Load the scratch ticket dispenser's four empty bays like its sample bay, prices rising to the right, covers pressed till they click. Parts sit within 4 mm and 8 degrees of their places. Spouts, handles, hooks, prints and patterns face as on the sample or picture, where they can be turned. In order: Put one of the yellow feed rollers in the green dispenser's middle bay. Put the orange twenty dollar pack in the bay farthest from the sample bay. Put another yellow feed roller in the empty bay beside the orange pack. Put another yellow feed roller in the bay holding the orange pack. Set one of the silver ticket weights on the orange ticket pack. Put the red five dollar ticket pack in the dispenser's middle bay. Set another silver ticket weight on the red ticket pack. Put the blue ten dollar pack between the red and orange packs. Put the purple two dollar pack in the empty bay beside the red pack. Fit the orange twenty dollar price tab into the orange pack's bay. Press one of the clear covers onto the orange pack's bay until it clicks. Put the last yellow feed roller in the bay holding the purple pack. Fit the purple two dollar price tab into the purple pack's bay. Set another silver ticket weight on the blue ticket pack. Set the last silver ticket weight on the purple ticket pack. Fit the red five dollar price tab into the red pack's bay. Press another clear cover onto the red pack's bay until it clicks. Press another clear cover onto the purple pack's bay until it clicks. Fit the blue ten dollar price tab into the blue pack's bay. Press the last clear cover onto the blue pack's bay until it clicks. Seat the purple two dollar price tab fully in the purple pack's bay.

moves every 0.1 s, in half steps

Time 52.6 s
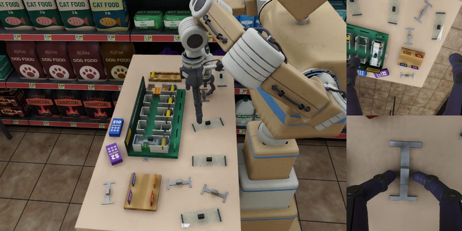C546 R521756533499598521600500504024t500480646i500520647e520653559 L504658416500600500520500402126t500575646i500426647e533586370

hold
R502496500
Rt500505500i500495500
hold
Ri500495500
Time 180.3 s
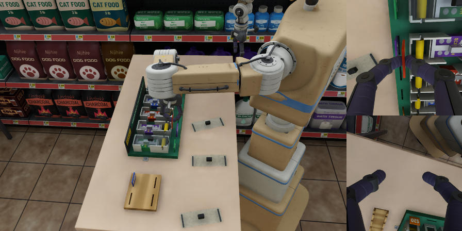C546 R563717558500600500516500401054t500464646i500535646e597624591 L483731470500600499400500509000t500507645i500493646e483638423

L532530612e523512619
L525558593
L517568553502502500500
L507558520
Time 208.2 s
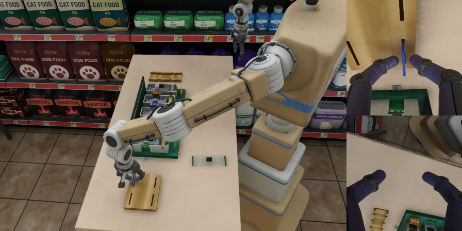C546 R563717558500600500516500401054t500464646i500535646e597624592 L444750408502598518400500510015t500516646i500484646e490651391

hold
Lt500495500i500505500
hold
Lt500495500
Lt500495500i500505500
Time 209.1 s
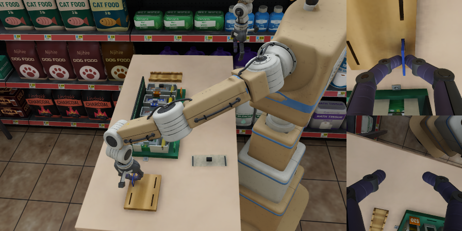C546 R563717558501600500516499401054t500464646i500535646e597624592 L444750408502598518400500510001t500508647i500491647e490651391

L508448508t500488493i500518490
L520428537t500484492i500523488
L536420570
L548428595
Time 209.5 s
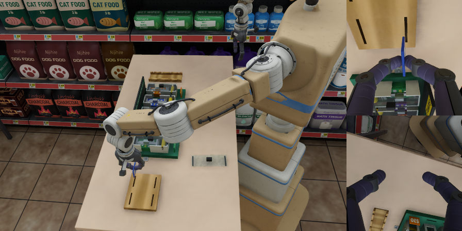C546 R563716558501600500516500401054t500464646i500535646e597624592 L447737415501598518400499510000t500507645i500492646e492644384

L552442607500500498500t500486493e495476510
L557454617
L557464619
L559474623
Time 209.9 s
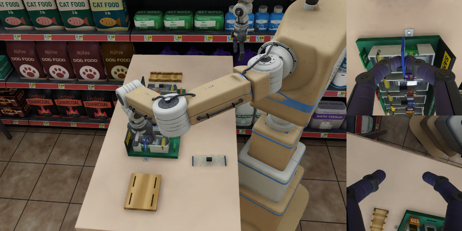C546 R563717558501600500516499401054t500464646i500535646e597623591 L457728438501598517400500510000t500507645i500492646e490641388

L559484621
L557492619
L557498621
L559502621
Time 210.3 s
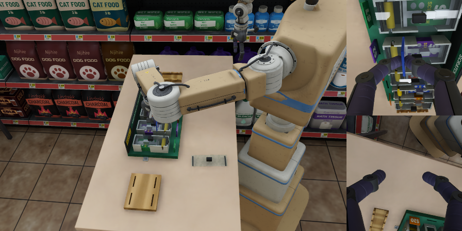C546 R563717558501600500516500401054t500464646i500535646e597623591 L468726463502598517400500510000t500507645i500492646e485643403

L561504623e488508607
L559504619
L555506619
L557512621
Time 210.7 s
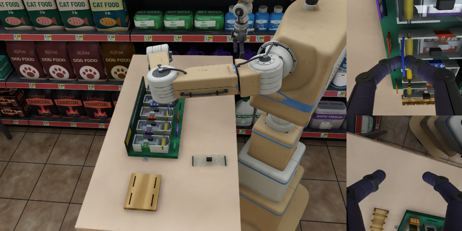C546 R563717558500600500516500401054t500464646i500535646e597623591 L480728488502598517400500510000t500507645i500492646e484645425

L557520617
L548544595
L536566572
L520570539
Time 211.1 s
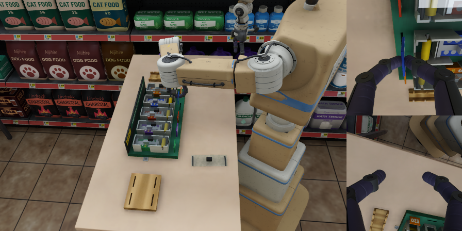C546 R563717558500600499516499401054t500464646i500535646e597623591 L490737509503599517400501510000t500507645i500492646e490651446

L509554512
L502530498
hold
hold
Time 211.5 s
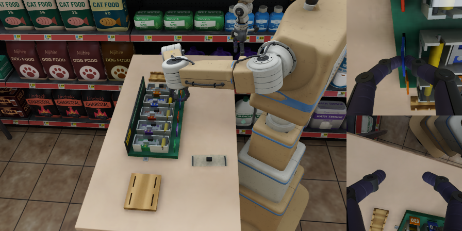C546 R563717558500600500516499401054t500464646i500535646e597623591 L490745511502598517400501510000t500507645i500492646e493655449

hold
hold
hold
L500498494
hold
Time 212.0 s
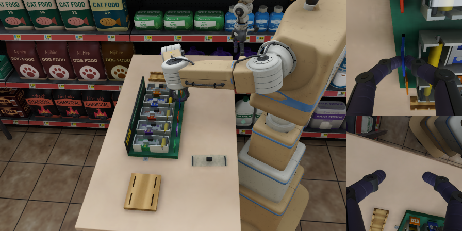C546 R563717558500600499516499401054t500464646i500535646e597623591 L490745511502598518400500510000t500507645i500492646e493655449

hold
hold
hold
L500500498500500496500
L500504498498502494500
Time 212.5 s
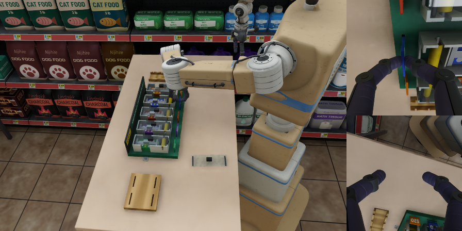C546 R563717558500600499516499401054t500464646i500535646e597623591 L490745510503598518400501510000t500507645i500492646e493655449

L500508498
L502508498
L504508498
L504508498
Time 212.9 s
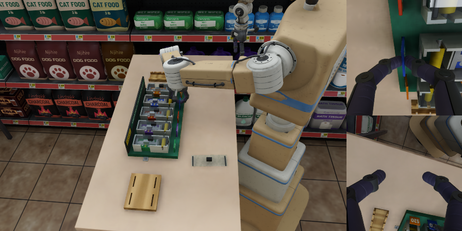C546 R563717558500600499516499401054t500464646i500535646e597623591 L490747511505599517401503510000t500507645i500492646e494656450

L502510498
L502508496
L502504496
hold
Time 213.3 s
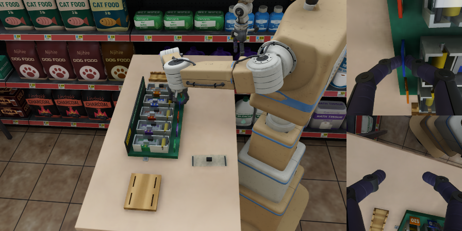C546 R563717558500600499516499401054t500464646i500535646e597623591 L490749510505599516401503511000t500507645i500492646e494657450

hold
L502498498t500487494
Lt500494497i500511495
L502496498t500501500i500500501
Lt500502500i500498500
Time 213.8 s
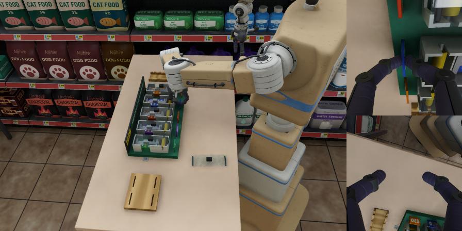C546 R563717558500600499516499401054t500464646i500535646e597623591 L490749510505599516401503511000t500508645i500492646e494657450

Lt500504500i500496500
Lt500509500i500491500
Lt500510500i500490500
Lt500507500i500494500
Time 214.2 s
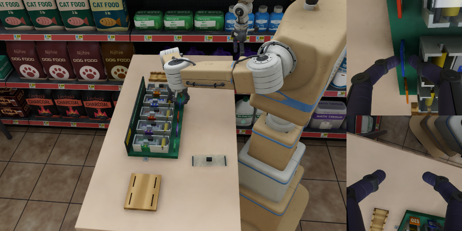C546 R563717558500600499516499401054t500464646i500535646e597623591 L490749510505599516401503510015t500516646i500485646e494657450

hold
L502492498
L502484498
L504462494
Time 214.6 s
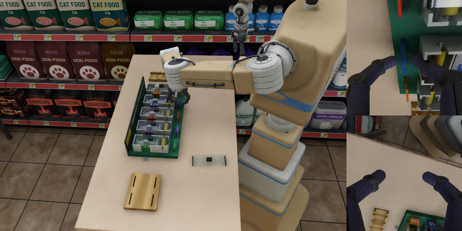C546 R563717558500600499516499401054t500464646i500535646e597623591 L490748510505599517401503510020t500519645i500482646e494657450

L505432484500502500500t500500501
L513430449500516498500
L525454404498540498500
L533482370498562498500e466480396
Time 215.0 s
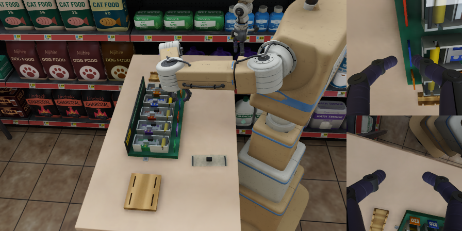C546 R563717558500600499516499401054t500464646i500535646e597623591 L492737501507599516403503522020t500519646i500482646e488651439

L536498356498578496500e474482393
L536508358500586492500
L536512356501594490500
L536514358505596490500
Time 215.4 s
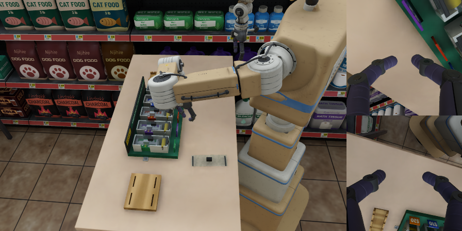C546 R563717558500600499516499401054t500464646i500535646e597624591 L499738472517598509432505573020t500519646i500482646e484648416

L536512362507592488500
L536512364509584487500
L534512366509574487500
L530510388508554492500
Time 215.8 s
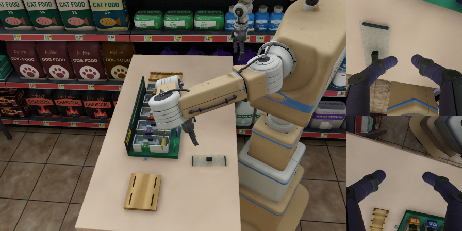C546 R563717558500600499516499401054t500464646i500535646e597624591 L506741443528596502485502599020t500519646i500482646e488647396

L524506421506534494500
L513502455502518496500
L507500482500508498500
hold
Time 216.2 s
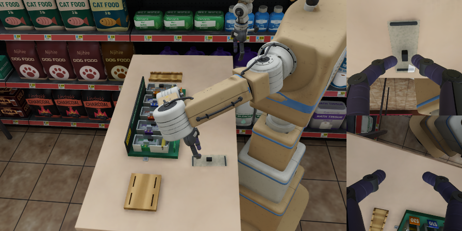C546 R563716558500600500516499401054t500464646i500535646e597624591 L509742432531595500502500600020t500519646i500482646e491646387

hold
hold
hold
hold
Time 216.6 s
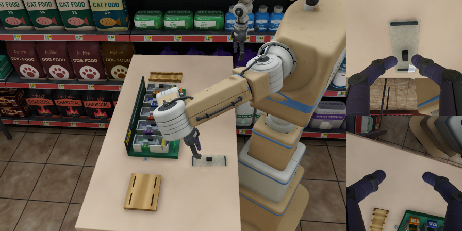C546 R563717558501600500516499401054t500464646i500535646e597624591 L509742432531595499502500600020t500519646i500482646e491647387

L502498504
hold
hold
hold
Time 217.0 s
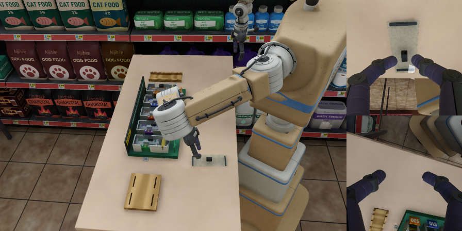C546 R563717558501600500516499401054t500464646i500535646e597624591 L509742432531595499502500600020t500519646i500482646e490647388

hold
hold
L528506498t500503500i500497501
L552518499
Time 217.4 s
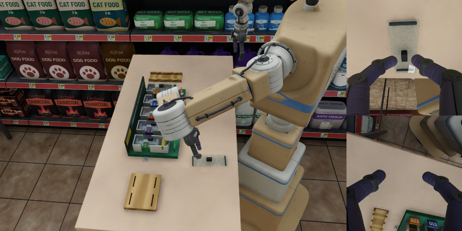C546 R563717558501600500516499401054t500464646i500535646e597624591 L511743432531595499502500600021t500519646i500482646e491647388

L556532499500500502500
L544542499i500499500e499524516
L524544499
L510538499
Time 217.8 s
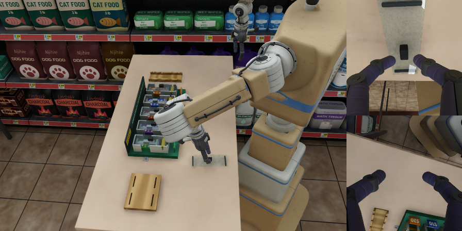C546 R563716558500600500516499401054t500464646i500535646e597623591 L519751432531595499502500600025t500522646i500480647e491652390

L504520500
hold
L502498500
hold
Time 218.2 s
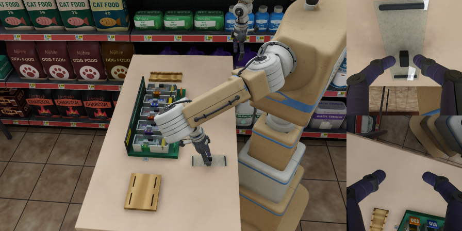C546 R563717558501600500516499401054t500464646i500535646e597623591 L520754432531595499502500600025t500521646i500480647e491654391

hold
hold
hold
hold
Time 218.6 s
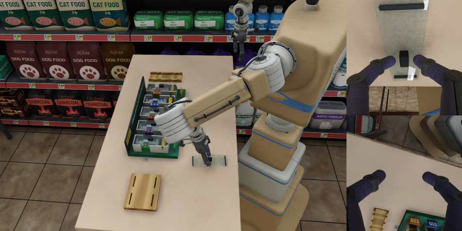C546 R563717558500600500516499401054t500464646i500535646e597623591 L519754432531595500502500600025t500521646i500480647e491654391

hold
Lt500498500i500501500
Lt500494500i500505500
hold
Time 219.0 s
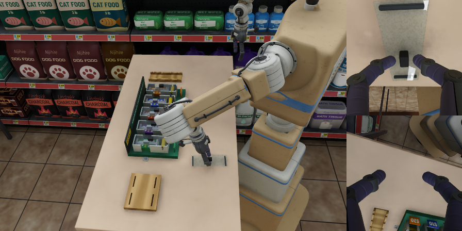C546 R563717558500600500516499401054t500464646i500535646e597623591 L519754432531595500502500600023t500520646i500480647e491654391

Lt500494500i500505500
Lt500494500i500506500
Lt500494500i500505500
Lt500494500i500506500
